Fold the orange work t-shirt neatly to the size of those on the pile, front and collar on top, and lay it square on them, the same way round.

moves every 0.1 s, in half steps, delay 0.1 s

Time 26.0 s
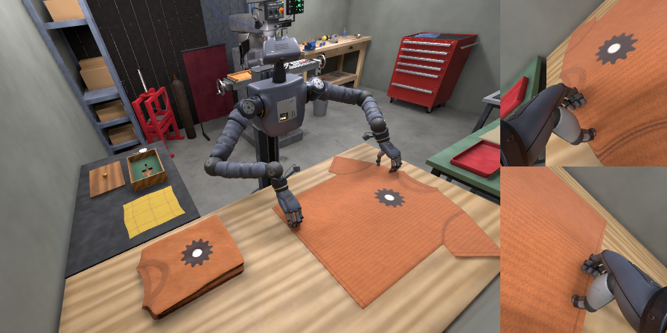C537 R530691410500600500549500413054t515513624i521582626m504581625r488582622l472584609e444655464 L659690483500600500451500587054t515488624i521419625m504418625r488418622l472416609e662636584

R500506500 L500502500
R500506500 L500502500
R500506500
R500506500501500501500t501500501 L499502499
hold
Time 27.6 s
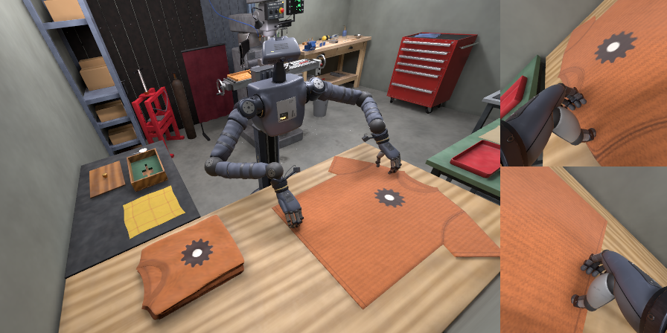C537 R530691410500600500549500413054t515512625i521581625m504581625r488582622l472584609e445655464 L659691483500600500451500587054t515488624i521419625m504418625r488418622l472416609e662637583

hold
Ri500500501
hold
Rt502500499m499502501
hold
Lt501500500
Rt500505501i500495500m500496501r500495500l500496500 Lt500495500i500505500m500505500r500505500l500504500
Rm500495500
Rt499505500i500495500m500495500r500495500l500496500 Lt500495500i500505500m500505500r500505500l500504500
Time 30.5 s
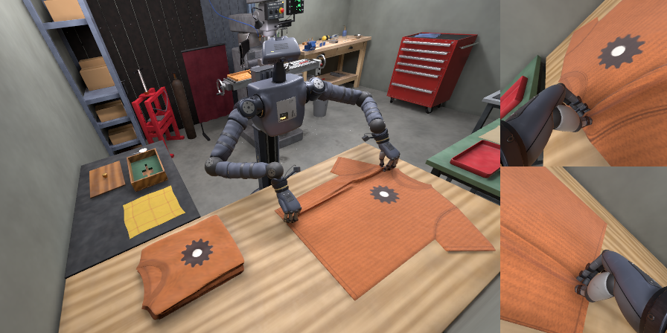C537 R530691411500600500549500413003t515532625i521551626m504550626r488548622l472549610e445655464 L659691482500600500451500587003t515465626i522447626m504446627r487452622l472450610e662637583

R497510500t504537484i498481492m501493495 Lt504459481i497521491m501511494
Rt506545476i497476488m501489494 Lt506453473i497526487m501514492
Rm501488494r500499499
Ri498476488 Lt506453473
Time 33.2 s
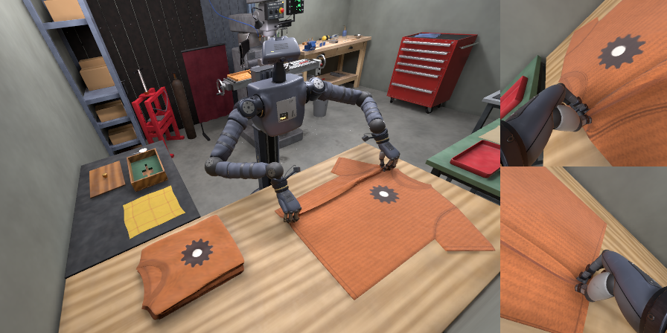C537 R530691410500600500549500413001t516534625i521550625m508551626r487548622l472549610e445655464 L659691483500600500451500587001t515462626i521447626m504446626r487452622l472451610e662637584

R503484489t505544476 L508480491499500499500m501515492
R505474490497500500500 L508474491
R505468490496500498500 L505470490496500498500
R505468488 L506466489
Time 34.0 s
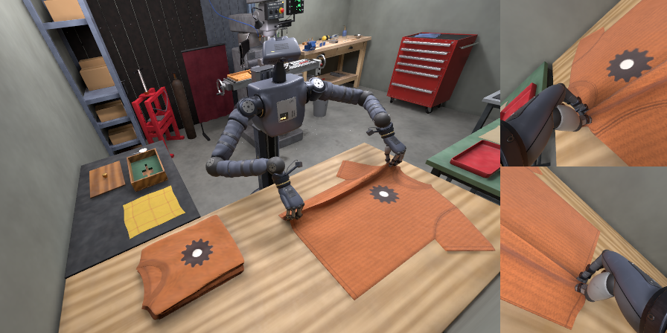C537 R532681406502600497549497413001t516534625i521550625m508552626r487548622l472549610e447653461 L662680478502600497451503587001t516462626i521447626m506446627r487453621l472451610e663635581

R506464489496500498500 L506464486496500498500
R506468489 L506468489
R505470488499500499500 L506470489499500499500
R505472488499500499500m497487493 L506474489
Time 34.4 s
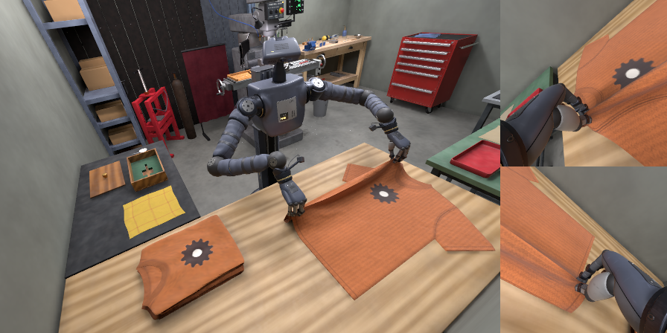C537 R534673403502600495549494413001t516534625i521550625m508552626r487548622l472549610e450651458 L663672475503600495451506587001t516462626i521447626m506446627r487453621l472451610e663633579

R503476492497500500500 L506476492497500500500
R503482495497500500500 L506480495
R502490496 L503490497499500499500
hold
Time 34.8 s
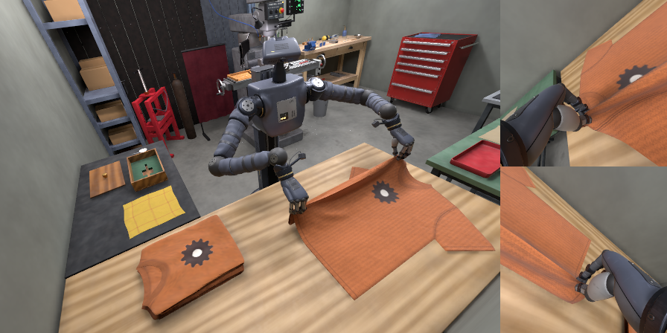C537 R535667401503600493549492413001t516534625i521550626m508552626r487548622l472549610e452649456 L665667473503600493451507587001t516462626i521447626m506446627r487453621l472451610e664632577

R500500500
hold
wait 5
R502492496499500499500 L503492497
R505486490 L506484492499500499500
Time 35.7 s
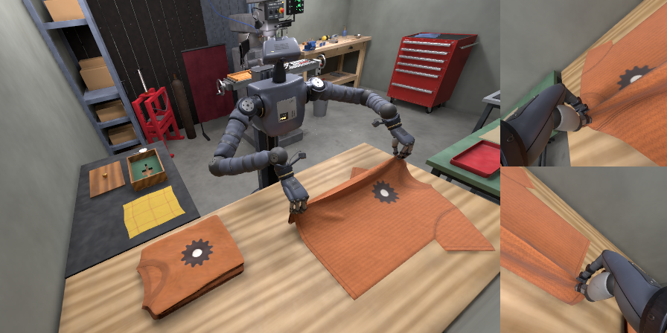C537 R535667401503600493549492413001t516534625i521550626m508552626r487548622l472549610e452649456 L665667473504600493451508587001t516462626i521447626m506446627r487453621l472451610e664632577

R508482488499500499500 L506480486
R506480486499500499500 L506480486497500500500
R508476485496500498500 L508478485496500498500
R509474484 L509474484
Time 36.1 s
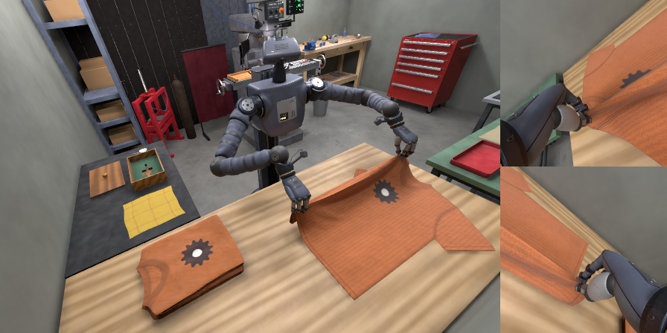C537 R536664398504600492549491413001t516535625i521550626m508552626r487548622l472549610e454648454 L666663470504600492451509587001t516462626i521447626m506446627r487453621l472451610e664632575

R508472482496500498500 L511472482497498497500
R510470481 L510470481496500498500
R511468479497500497500 L511468479496500498500
R513468478496498498500 L511468479496500498500
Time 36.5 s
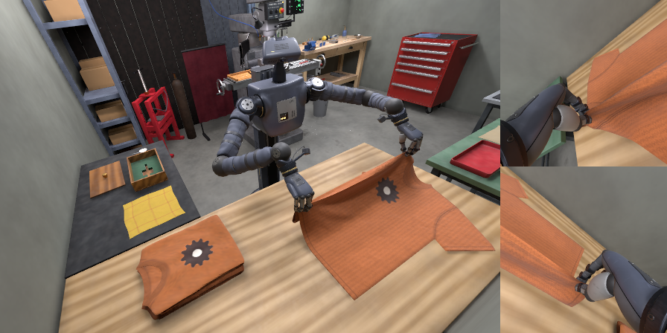C537 R538658394505599490548488413001t516535625i521550626m509552626r487548622l472549610e458646452 L668657466506599490451512587001t516462626i521447626m506446627r487453621l472451610e664631571

R513468478496500498500 L513468478496500498500e501486480
R513466478495500497500 L513466478497500497500
R511464477 L513466478497500497500
R511464477497500497500 L513466478495500497500
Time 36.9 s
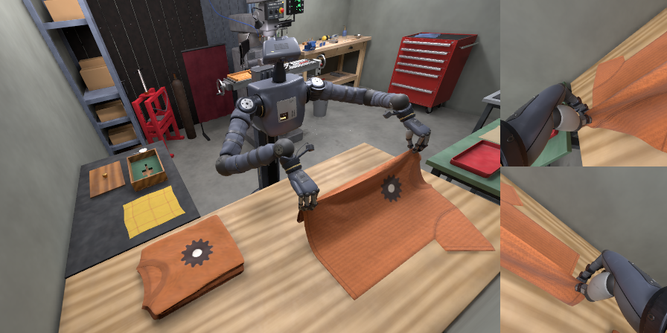C537 R541651389507599487548485414001t516535625i521550626m509552626r487548622l472549610e462644449 L671650461507599487452515586001t516462626i521447626m506446627r487453621l472451610e664629566

R514464477496500496500 L514466477495500497500
R513466478495500497500 L514466477496500498500
R513466478496500498500 L513466478496500498500
R513466478496500498500 L511466479496500498500
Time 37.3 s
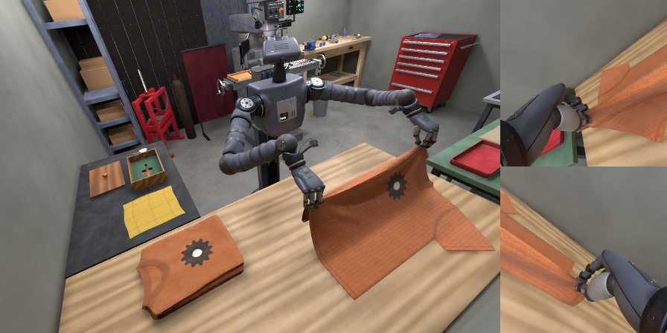C537 R544643384509598484548482414001t516535625i521550626m509552626r487548622l472549610e467640446 L674643456509598484452518586001t516462626i521447626m506446627r487453621l472451610e663627561

R511468479496500498500 L511468479497500497500
R510472481496500498500 L512470481497500497500
R508472482496500498500 L511472482496500498500
R509474484496500498500 L509474484496498498500
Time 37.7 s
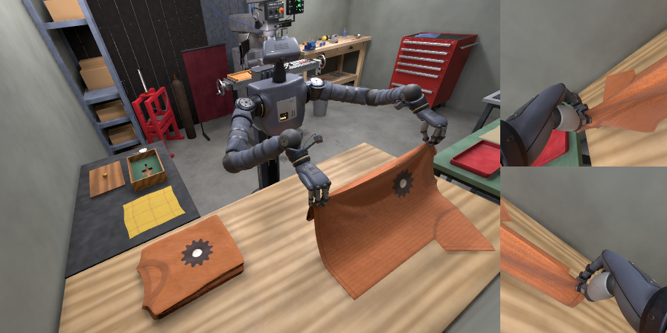C537 R547635378511598481548478415001t516535625i521550626m509552626r487548622l472549610e473636444 L677635451510598481452521585001t516462626i521447626m506446627r487453621l472451610e663624555

R508474485497500497500 L508476485497500497500
R506478486497500497500 L506478486497500497500
R506480486 L506480489496500498500
R506484489497500500500 L505484490
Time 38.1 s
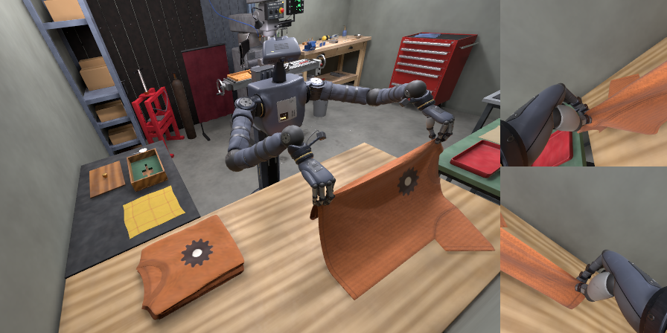C537 R549630375512597479548476415001t516535625i521550626m509552626r487548622l472549610e476633442 L679630447512597479452524585001t516462626i521447626m506445627r487453621l472451610e662622551

R503490495 L503490495
L501496499
hold
R499498501
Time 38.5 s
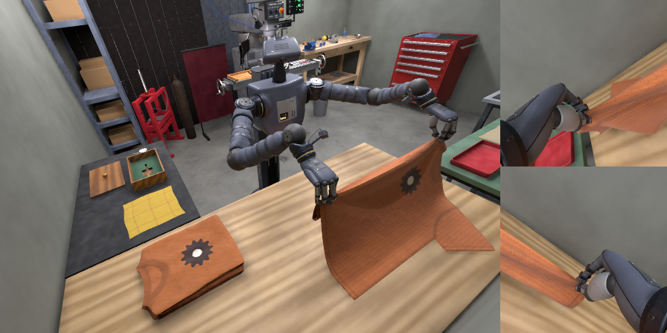C537 R550629374512597478548475416001t516535625i521550626m509552626r487548622l472549610e477632442 L680628446512597479452525584001t516462626i521447626m506445627r487453621l472451610e662622550

hold
hold
hold
L500498503
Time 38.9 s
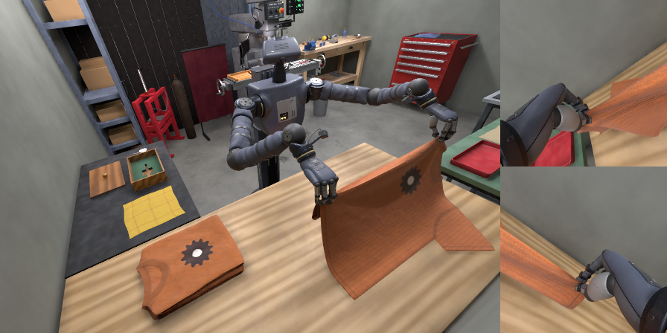C537 R550628374512597478547475416001t516535625i521550626m509552626r487548622l472549610e477632442 L680628446512597478452525584001t516462626i521447626m506445627r487453621l472451610e662622550

hold
hold
hold
R500498500
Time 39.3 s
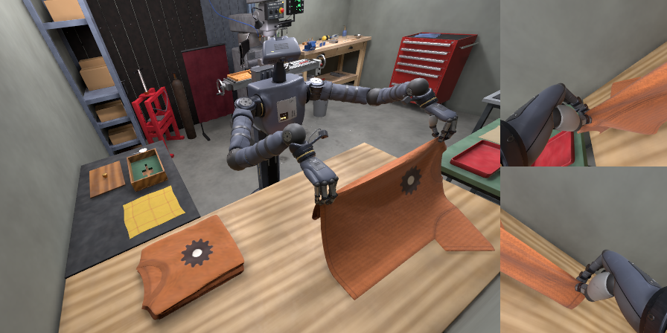C537 R550628374512597478547475416001t516535625i521550626m509552626r487548622l472549610e477632442 L680628446512597478452525584001t516462626i521447626m506445627r487453621l472451610e662622551

R500500500 L501502501
R498508504 L500510503
R497518505 L498518504
R497522505 L497522505
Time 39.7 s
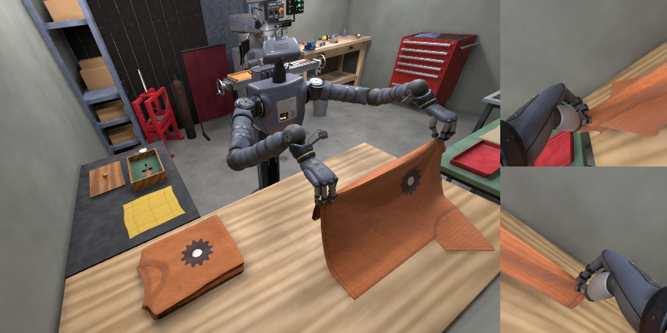C537 R550630374512597478547475416001t516535625i521550626m509552626r487548622l472549610e476634443 L680631447512597478452525584001t516462626i521447626m506445627r487453621l472451610e662623552

R497522505 L497522505
R497522505 L497522505
R495522507 L495522507
R494520511 L494520511
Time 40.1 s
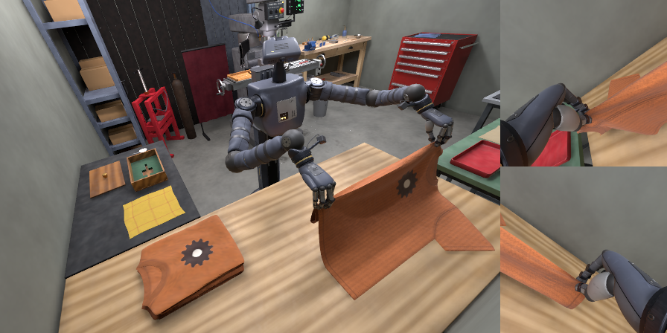C537 R549635375512597478548475416001t516535625i521550626m509552626r487548622l472549610e474637444 L679636448512597478452525584001t516462626i521447626m506445627r487453621l472451610e662625554

R491518516e477510507 L492518518
R488516519499500499500e474510507 L490516519499500499500
R489516521e475512508 L489516521e505502527
R489516518 L490518519
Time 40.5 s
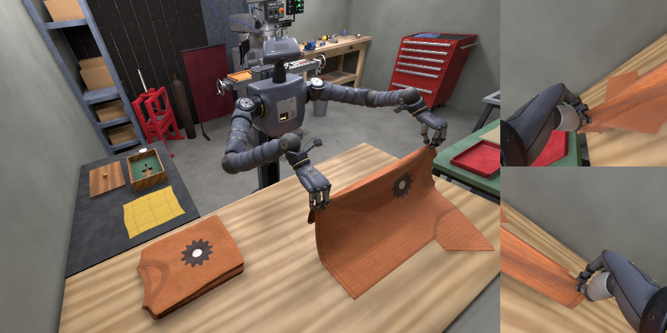C537 R547639379513597478547474416001t516535625i521550626m509552626r487548622l472549610e469639446 L677640452513597478453526584001t516462626i521447626m506445627r487453621l472451610e663627559

R490518519 L489518518
R489518518497500500500 L489518518497500500500
R489518518 L490516519
R488518519 L490518519
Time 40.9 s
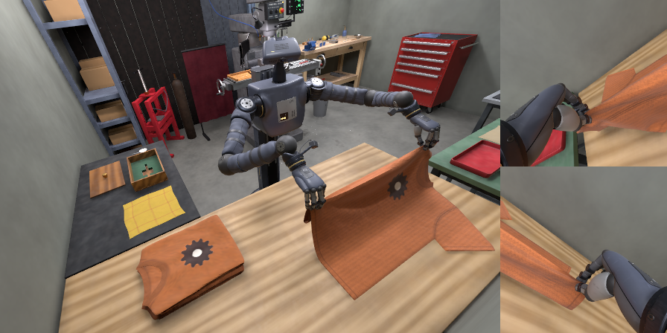C537 R545643383513596477547473416001t516535625i521550626m509552626r487548622l472549610e465642447 L675643455513596477453527584001t516462626i521447626m506445627r487453621l472451610e664628563

R489520518 L490520519
R490522519499500499500 L490520519499500499500
R490520519 L490520519
R489518518 L490520519
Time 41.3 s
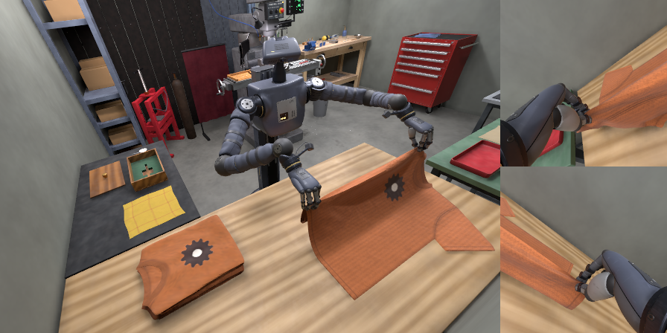C537 R543648387514596476547472416001t516535625i521550626m509552626r487548622l472549610e459645451 L672648460514596476453528584001t516462626i521447626m506445627r487453621l472451610e664630570

R489518518 L489520518
R489520518499500499500 L489520518499502499500
R489522518 L490520519
R490520519 L490520519
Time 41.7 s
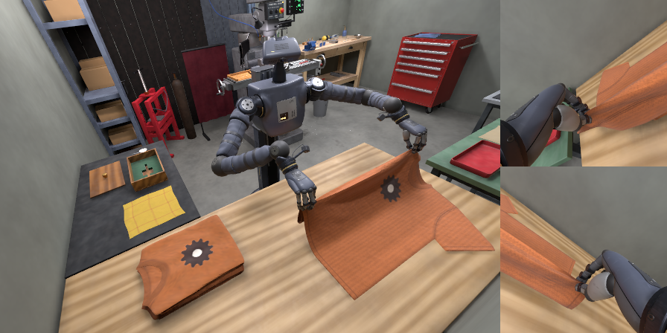C537 R540653391514596475547471416001t516535625i521550626m509552627r487548622l472549610e455647454 L670653464514596475454529584001t516462626i521447626m506445627r487453621l472451610e664631575

R490520519 L490520519
R489520518497500500500 L490520519497500500500
R489520518 L489520518
R489520518 L489520518
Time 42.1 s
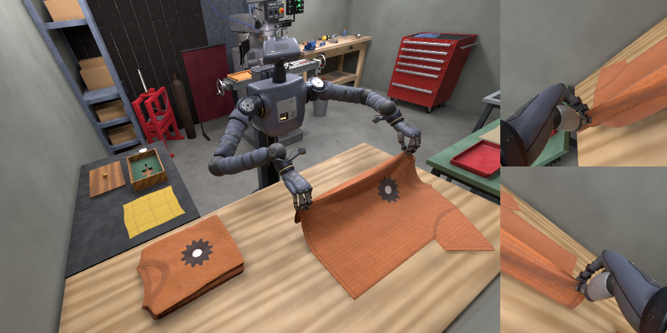C537 R538657395515595474547470417001t516535625i521550626m509552627r487548622l472549610e452649456 L668657467514595474454530583001t516462626i521447626m506445627r487453621l472451610e664632579

R489520518 L490520519
R490520519499500499500 L492520518499500499500
R490520519 L491520516
R489520518 L490520519
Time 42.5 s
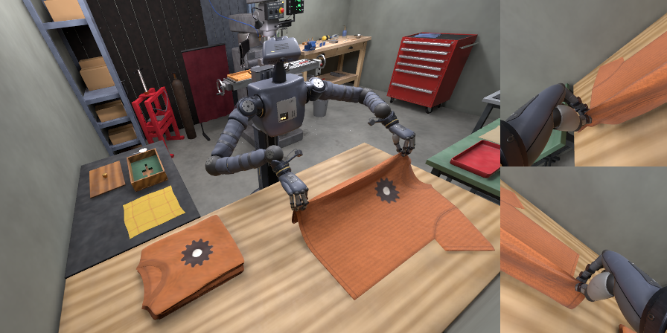C537 R536661399515595473546469417001t516535625i521551626m509552627r487548622l472549610e447650459 L666661471515595473454531583001t516462626i521447626m506445627r487453621l472451610e663632583

R489520518 L490520519
R490520519499500499500 L489520518499500499500
R489520518 L490520519
R489520518 L490520519
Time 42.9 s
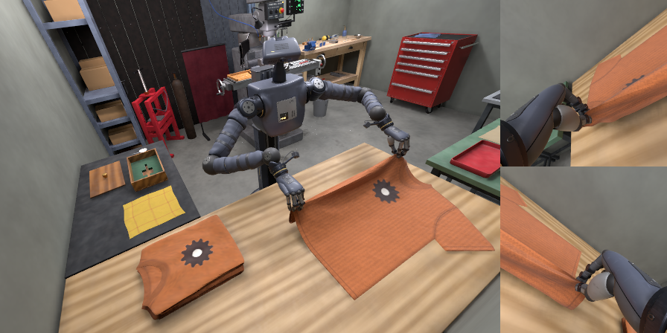C537 R534666403516595473546468417001t516535625i521551626m509552627r487548622l472549610e443651463 L664666475516595472454532583001t516462626i521447626m506445627r487453621l472451610e663632588

R490520519 L489520518
R490520519497500500500 L490520519499500499500
R489520518 L490520519
R489518518 L490520519
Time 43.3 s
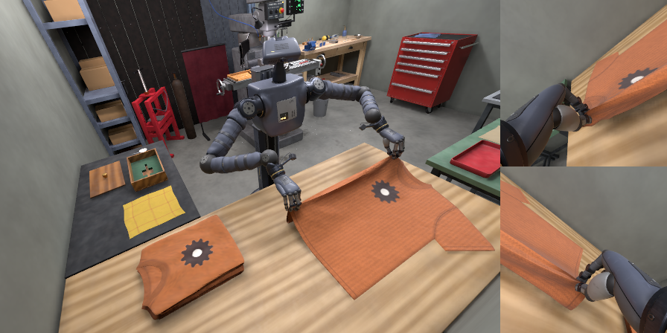C537 R532670407516595471546467417001t516535625i521551626m509552627r487548622l472549610e439652467 L662670479516595472454533583001t516462626i521447626m506445627r487453621l472451610e662632592

R489518518 L489518518499500501500
R489520518 L489520518
R490520519 L490520519
R490520519499500499500 L490518519
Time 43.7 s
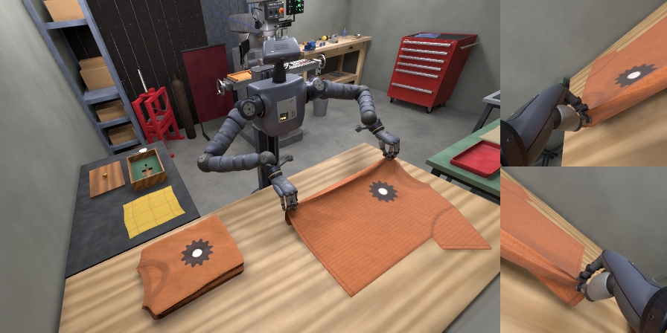C537 R530675411516594471546467417001t516535625i521551626m509552627r487548622l472549610e435652470 L659675483516594471454533582001t516462626i521447626m506445627r487453621l472451610e661631595

R489520518 L490518519499500499500
R489520518 L490520519
R489520518e484492512 L490520519
R489518518 L492520518
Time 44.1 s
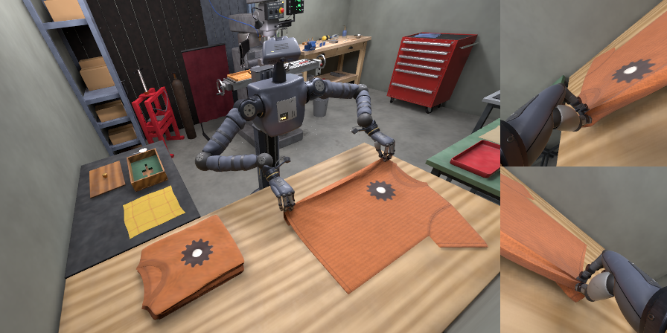C537 R527680415517594471546466418001t516535625i521551626m509552627r487548622l472549610e431652474 L657680488516594470454534582001t516462626i521447626m506445627r487453621l472451610e661630599

R490518519 L491520516
R490518519 L489518518
R491518516 L489516518
R491518516 L491518516
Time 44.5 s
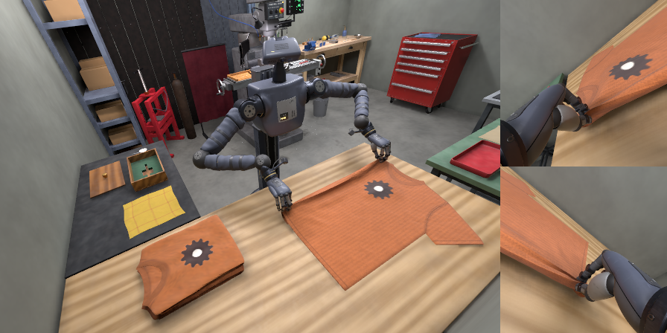C537 R525683419517594471546466418001t516535625i521551626m509552627r487548622l472549610e429651476 L655683491517594470454534582001t516462626i521447626m506445627r487453621l472451610e660630601

R491518516 L491518516
R491516516 L492516518
R492514515497500500500 L491514516
R495510510 L494510511
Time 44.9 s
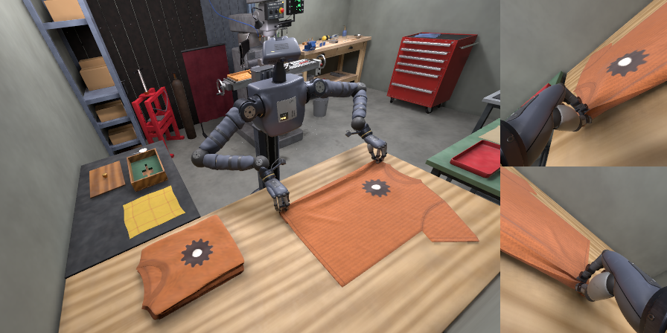C537 R523687422517594471546466418001t516535625i521551626m509552627r487548622l472549610e426651479 L653687495516594470454534582001t516462626i521447626m506445627r487453621l472451610e660629603

R498504504
hold
hold
hold
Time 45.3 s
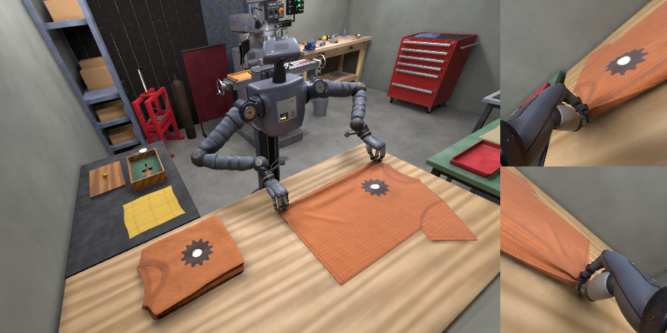C537 R523688423517594470545465418001t516535625i521551626m509552627r487548622l472549610e425651481 L652688496516594470454534582001t516462626i521447626m506445627r487453621l472451610e659629604

hold
Ri497475487 Lt505454474
Rt504535482i498482491m496491494r499504501l498505501 Lt504463481i498519491m499510494r499495501l499496501
Rt501510495i500505500m496506498r499519502l497518502 Lt501491495i499498499m498493498r499481502l497482502
Rt499483500i499525500m498520499r499528501l499531500 Lt499519499i500479500m498479500r499471502l498472501
Rt499474501i499527500m499523500r500526499l502527499 Lt499529500i500476500m499476499r501473500l501475499
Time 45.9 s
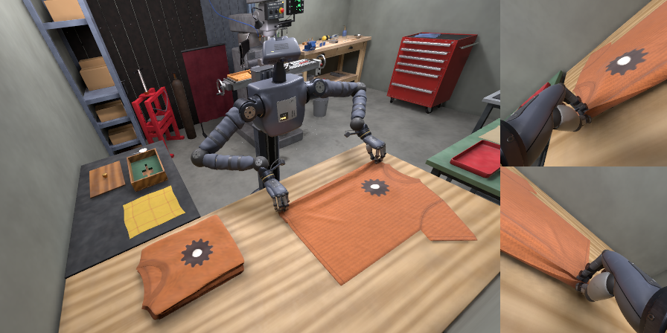C537 R523688423517594470546465418004t516538623i522556626m505557626r486560623l470561611e425651481 L652688496516594471454534582004t516461624i521443626m505440626r486440623l470439612e659629604

Rt499473501i499522499m499518500r502514498 Lt499529500i500479498m499481499r501486498
Rt500488500i500510499m499511500r501508499l502507499 Lt500513499i500489498m500492499r501493498l502492498
Lt500503499l502495499
Rt500501500l500501499 Lt500499500i500498500
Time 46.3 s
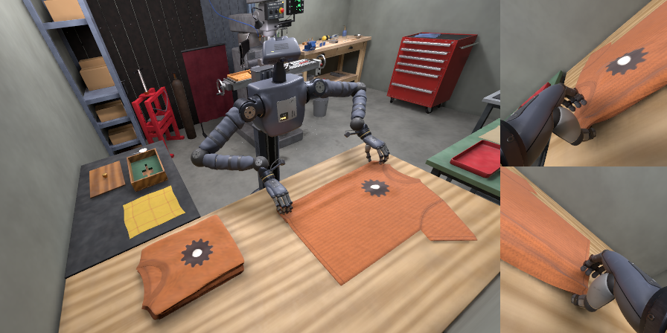C537 R523688423517594470546465418054t515511625i521581626m504580626r487581622l472583610e425651481 L653688496516594471454534582055t515489624i521419625m504418625r487419622l472418610e659629604

Rt500501500
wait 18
R500502500
R499502499
hold
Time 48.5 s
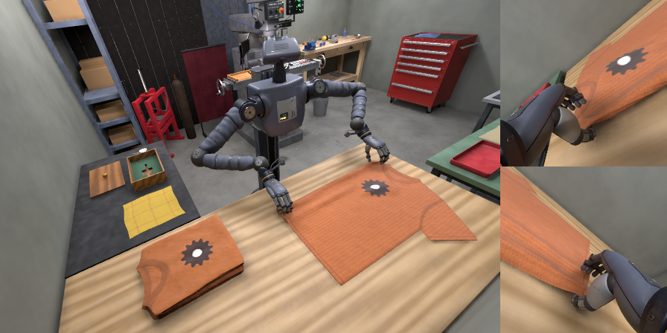C537 R523688423517594470546465418054t515512625i521582625m504581626r487582622l472584609e425651481 L653688496516594471454534582055t515488624i521418625m504418625r487418622l473416609e659629604

hold
hold
R498482504504500502500 L497482503
R495464510505500503500 L495464507504500502500
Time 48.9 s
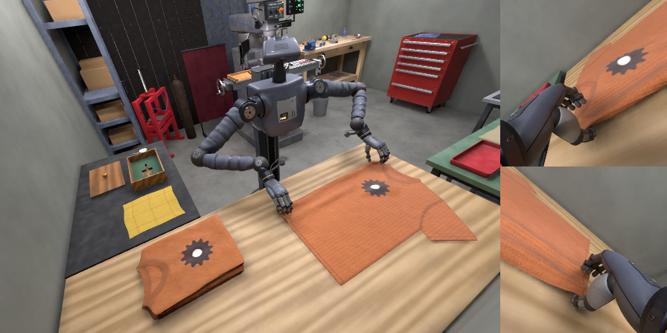C537 R523688423517594470546466418054t515512625i521582625m504581626r487582622l472584609e425651481 L652688496516594471454534582055t515488624i521418625m504418625r487418622l473416609e659629604

R494454511505498503500 L494456508505498503500
R494456508507498505500 L493456507505500503500
R502458496507500505500 L500458497505500503500
R508462485507500502500 L508460485505500503500
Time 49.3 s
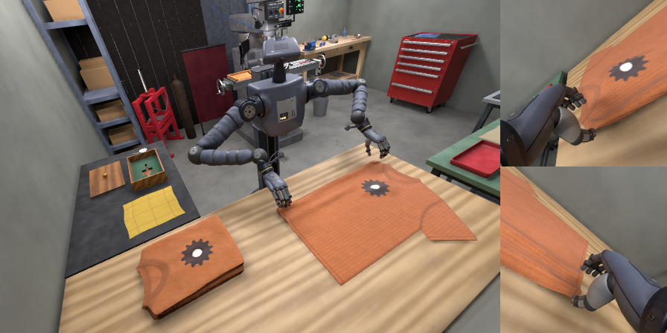C537 R521678425514596475547471417054t515512625i521582625m504581626r487582622l472584609e424645477 L651678497515595474453530583055t515488624i521418625m504418625r487418622l473416609e660624605

R511464482507500502500 L510464481505500503500
R511464482505500503500 L510464481505500503500
R510462481505500503500 L511462482505500503500
R510462481505500503500 L511462482505500503500e507500481
